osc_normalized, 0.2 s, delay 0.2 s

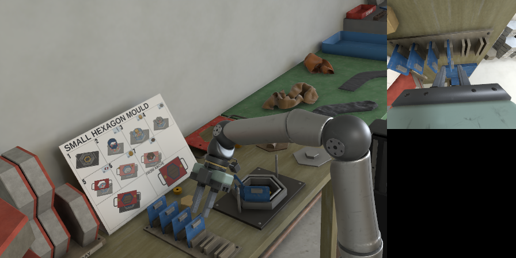R 162 -396 901, 64 0 -76, 0 100 0, 28. Base. Camera 844 287 1660, -63 -62 -46, -65 75 -11

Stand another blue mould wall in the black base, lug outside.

[0.049, -0.001, -0.058, 0.000, 0.000, 0.000, 0.48, 0.000, 0.000, 0.000]
